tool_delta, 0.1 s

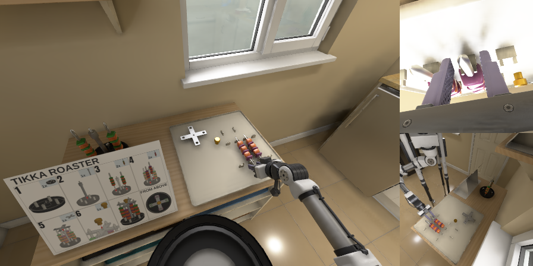R 254 628 378, -21 77 61, -95 0 -32, 34. Base. Head 8 47. Camera 656, 0 73 68, 100 0 0

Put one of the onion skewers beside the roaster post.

R500500499500500500469 B500500500
